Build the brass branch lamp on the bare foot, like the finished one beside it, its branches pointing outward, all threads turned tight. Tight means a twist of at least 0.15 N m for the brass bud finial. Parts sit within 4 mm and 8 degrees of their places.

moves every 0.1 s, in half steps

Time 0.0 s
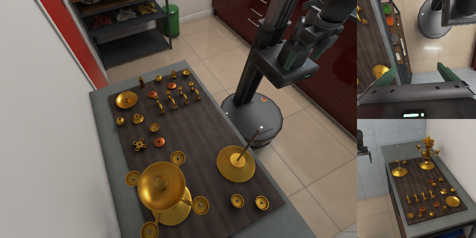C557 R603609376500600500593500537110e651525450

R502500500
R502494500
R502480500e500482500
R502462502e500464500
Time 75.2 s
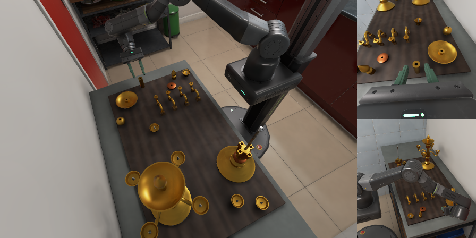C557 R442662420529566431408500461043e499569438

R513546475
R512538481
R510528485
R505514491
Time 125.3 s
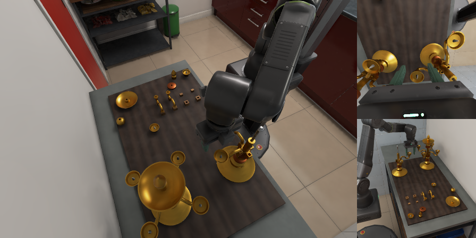C557 R521627310504600500590496544059e570524374

R453538601496502500500
R453540601
R453540601498500502500
R453540601496500502500
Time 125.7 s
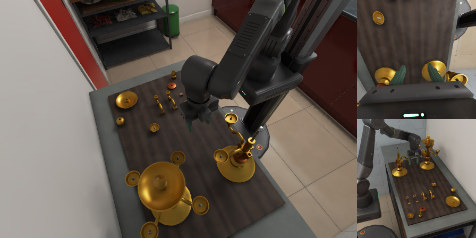C557 R511636332505600497590497544059e565521382

R453538601496502500500
R453538601496502500500
R453540601
R455540601498500500500
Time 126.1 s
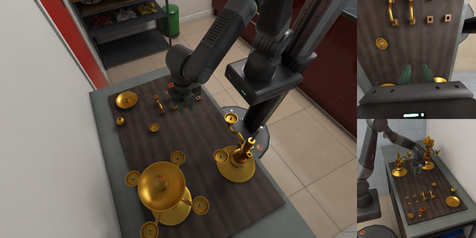C557 R500645354505600493590498543031e557522389

R456540599496500500500
R454538599
R456538597498502502500
R459536590498502502500
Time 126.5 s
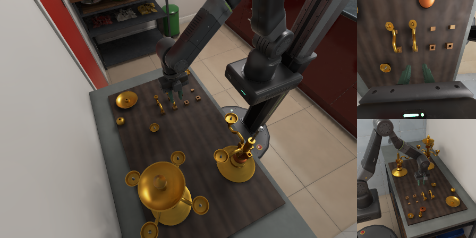C557 R490654376505599490591499542031e546525396

R469526569498500500500
R480518546498500500500
R491508523
hold
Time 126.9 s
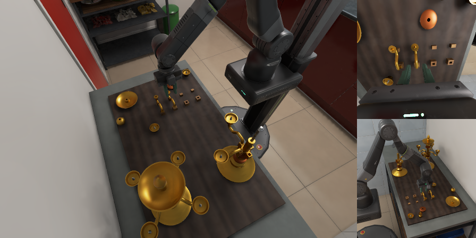C557 R485658387506599489591500542031e539527400

hold
hold
hold
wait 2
R502500498
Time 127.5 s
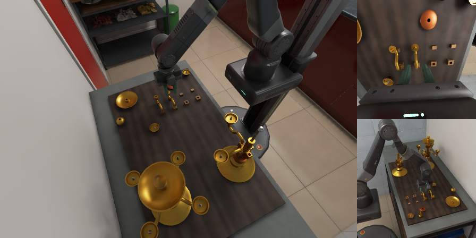C557 R485658387505599489591500542031e539527400

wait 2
R502498500
hold
R502508500
R502528502
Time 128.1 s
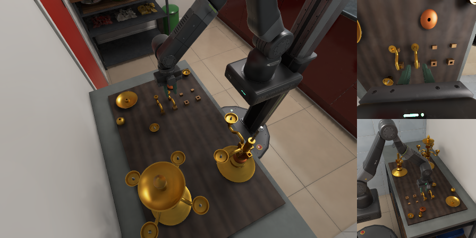C557 R485659387505599489591500542031e539528400

R502540502
R502540502
R502534500
R504530500
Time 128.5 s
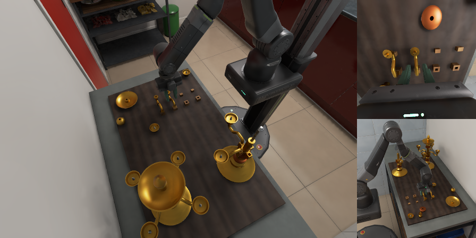C557 R485668387506599489591500542031e533532397

R502520500
R502508500
hold
hold
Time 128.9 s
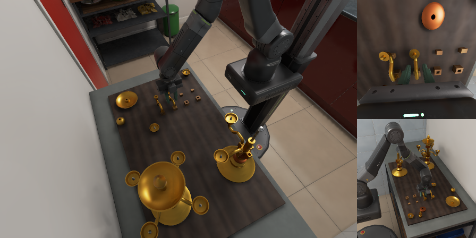C557 R485671387505599489591500542031e531534397

R502498500500500500470
hold
hold
hold
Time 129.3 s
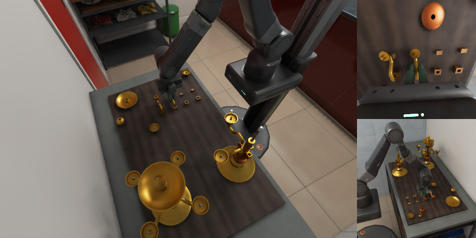C557 R485671387506599489591500542010e531534397

hold
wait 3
R500476500
R502454500
R517448494500506502500
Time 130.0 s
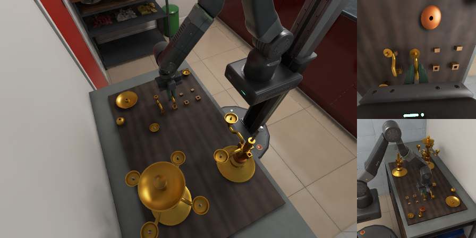C557 R485664387505599489591500542010e534531398

R534454486500514500500
R555458476500522500500
R575462467500530500500
R592466459500536500500
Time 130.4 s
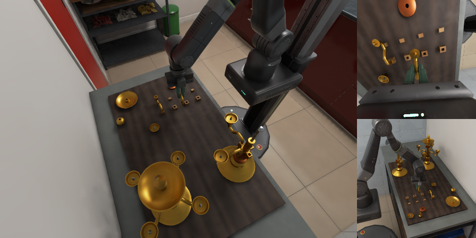C557 R499656381502599488597500523010e548523398

R600466454500540500500
R604466454500542500500
R606466454498542498500
R604466454498544498500
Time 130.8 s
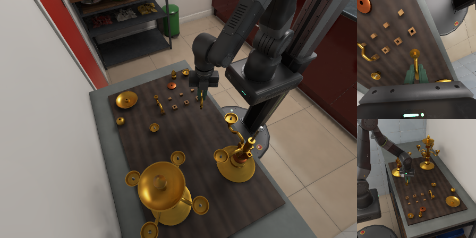C557 R521649370498599488600500491010e568515399

R604466454500544498500
R605468452500542498500
R605468452498542500500
R603466450498544500500
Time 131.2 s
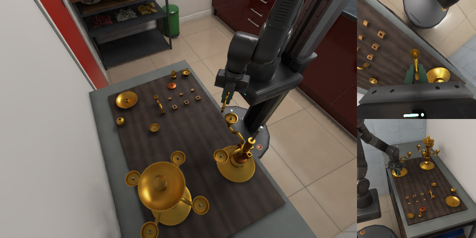C557 R544641360494599489591501459010e585510406

R599466446498546498500
R587466432500550498500
R571466416500554498500
R544470403498554498500
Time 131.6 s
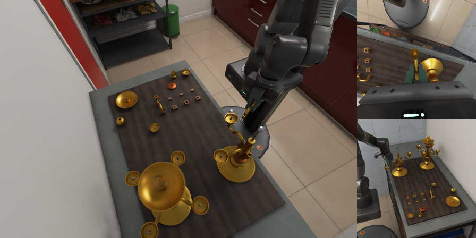C557 R562634344491599492569501428010e593510408

R519476395498552498500
R498482403500544498500
R486486420500534500500
R482490445498524500500
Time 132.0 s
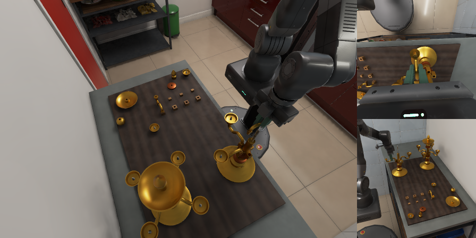C557 R561631324489599495544500410010e592512395

R486494466498514500500
R492496485500506500500
R498498496
hold
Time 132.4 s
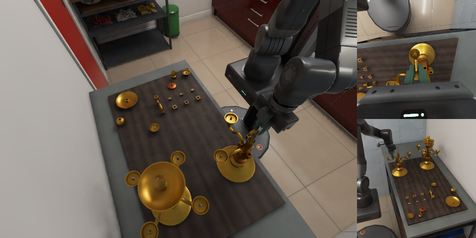C557 R560630321489599496540500408010e591514390

hold
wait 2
R498498504
R497498506
hold
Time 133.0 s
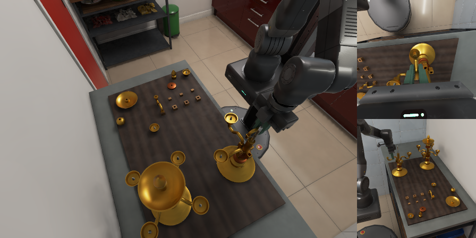C557 R560630321489599496540500408010e591514391

hold
R500500502
hold
R503500492498500500500
R511498473498498500500
R516502468
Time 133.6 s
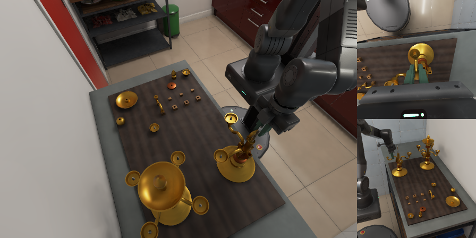C557 R561630318489599495541500409010e591514389

R513508475
R505512489498500500500
R500512496
R500510502
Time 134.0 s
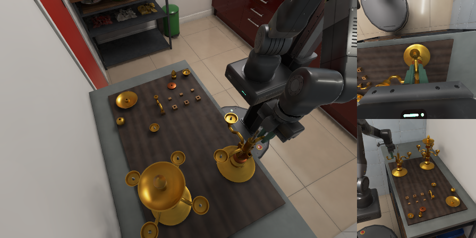C557 R563633314489599494541499409010e592516385

hold
hold
hold
R500506502
R500512502
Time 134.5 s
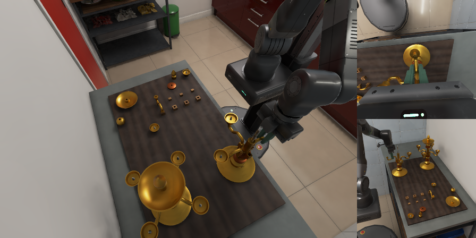C557 R563634314489599494541499409010e592516384

R500514502
R500514502500500500516
hold
hold
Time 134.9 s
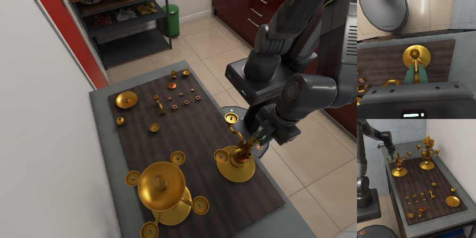C557 R563637314489599494541499409010e591517382

R500500504
hold
hold
hold
hold
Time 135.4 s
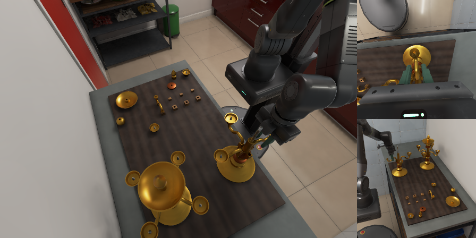C557 R563637315489599494541499409026e591517382

R498470502
R493440507500498500500
R477420525500492498500
R455416541500486498538
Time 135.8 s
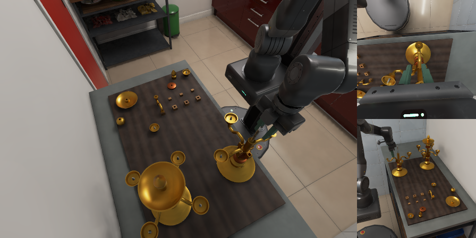C557 R559624318490599494545499411026e591514390

R432432560502482498500
R417454571502478498500
R405480569502474498500
R398500564502472496500
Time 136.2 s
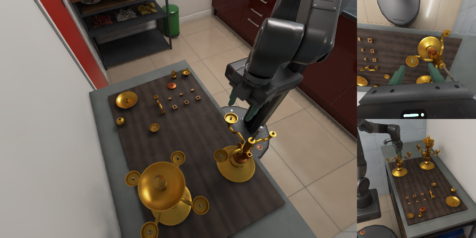C557 R540616332494600493560499420065e588511403

R393524551504472497500
R392542541504472498500
R393558531504474500500
R396566524504474500500
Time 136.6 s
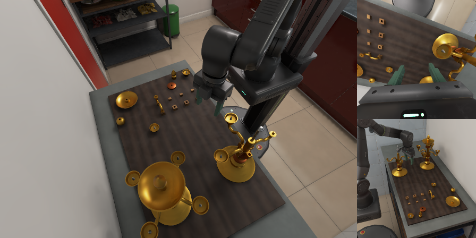C557 R517625340497600495575499434064e577513396

R397570520502474498500
R397572520502476498500
R399572520504476500500
R401570520504476500500
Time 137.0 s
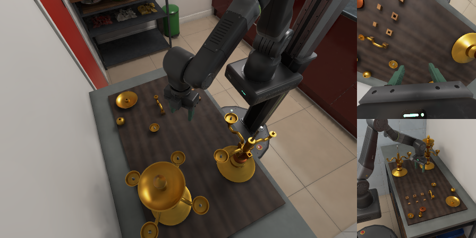C557 R495641344499600497586499450064e559522385

R401570520504474500500
R401570518502474500500
R405568519502478500500
R415560518502480502500
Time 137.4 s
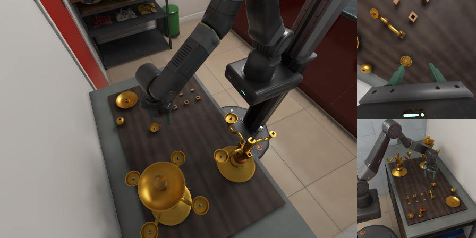C557 R473656349501600499594499466064e539536379

R436544512502484502500
R459528509502490502500
R481514506502494502500
hold
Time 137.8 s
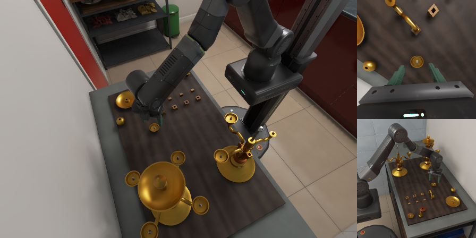C557 R465662350500600500596500473064e531543377

R502498500500500500500
R502498500
hold
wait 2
R504498500
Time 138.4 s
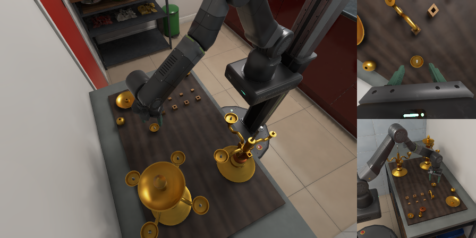C557 R465662350500600500596500473064e531543377

R504498498
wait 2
R502498502
hold
R502508502
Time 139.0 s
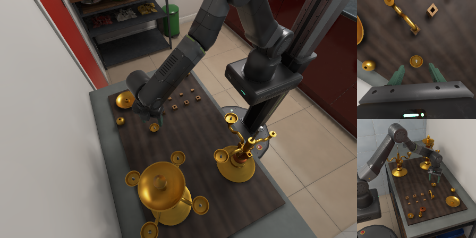C557 R465661350500600500596500473064e531543377

R502528502
R502540502
R502538502
R502532502
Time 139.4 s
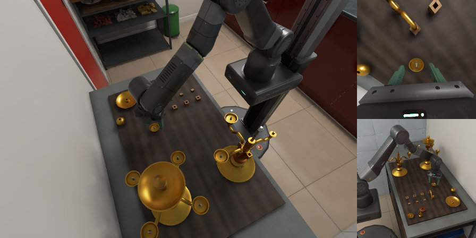C557 R465669350500600500596500473064e528547375

R502528502
R502520502
hold
hold
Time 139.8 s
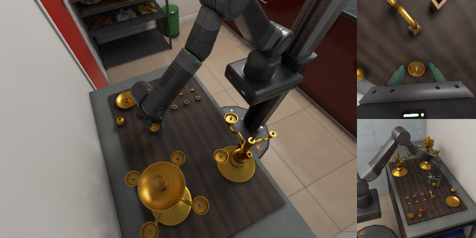C557 R465673350500600500596500473064e527549374

R502498502500500500460
R500500502500500500460
R500500500500500500460
R502498500500500500460
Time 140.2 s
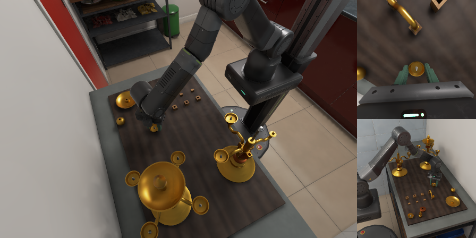C557 R465674350500600500596500473043e527549374

R502498502500500500490
R502498502500500500490
R502498500500500502490
hold
hold
